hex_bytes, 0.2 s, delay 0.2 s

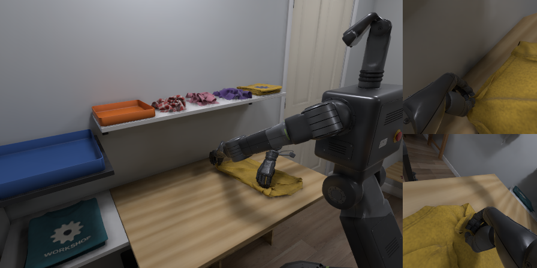R 326 698 1030, 0 100 0, -60 0 -80, 3, tips 16 43 120, 21 60 123, 4 62 123, -12 62 122, -27 64 109. L 77 678 1261, -6 98 20, 29 21 -93, 0, tips 16 -43 122, 21 -56 125, 4 -55 124, -13 -52 122, -27 -55 109. Base. Camera 1493, -2 35 94, 100 5 0

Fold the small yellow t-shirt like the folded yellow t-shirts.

7FD80C7F8800800800FFF8018157F37FA7ED7F98017EC7FA8007F17FF8007EC800800800800800800800FF5800800800800800800800800800800800800800800800800800800
